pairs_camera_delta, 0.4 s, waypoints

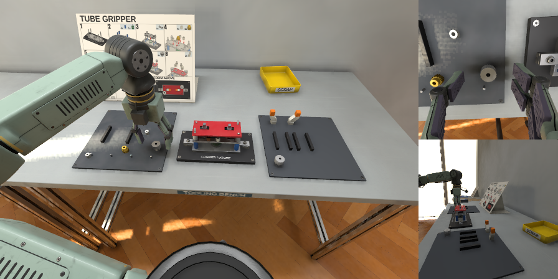R -160 0 573, 0 68 74, 99 8 -7, 73. Base. Camera 1319, 0 -68 -73

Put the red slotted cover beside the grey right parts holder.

position x=+44 y=-44 z=-44 rotation rx=-0.4 ry=+14.4 rz=+15.4
